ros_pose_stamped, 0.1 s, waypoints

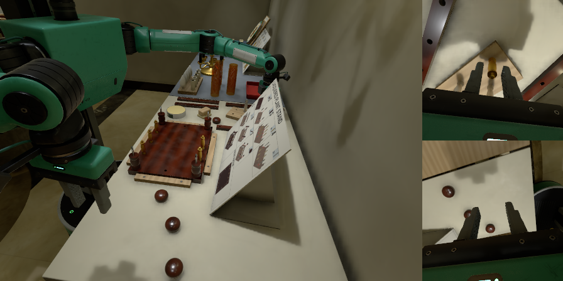R 568 -456 188, 0 0 -100, -99 -17 0, 43. L 760 339 61, 0 -1 -100, 61 -79 0, 31. Base. Camera 844 -609 514, -28 76 -58, 93 37 5
right_pose: {position: {x: 0.5677, y: -0.4558, z: 0.1882}, orientation: {x: -0.764, y: 0.645, z: -0.001, w: 0.001}}
right_gripper: {position: 0.0429}
left_pose: {position: {x: 0.7600, y: 0.3394, z: 0.0606}, orientation: {x: 0.946, y: 0.325, z: -0.003, w: 0.002}}
left_gripper: {position: 0.0309}
base: {forward: 0.0000, left: 0.0000, turn_left: 0.000}

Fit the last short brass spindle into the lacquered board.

right_pose: {position: {x: 0.5675, y: -0.4566, z: 0.1878}, orientation: {x: -0.767, y: 0.641, z: 0.000, w: -0.001}}
left_pose: {position: {x: 0.7600, y: 0.3394, z: 0.0446}, orientation: {x: 0.945, y: 0.326, z: 0.003, w: -0.003}}
base: {forward: 0.0000, left: 0.0001, turn_left: 0.000}
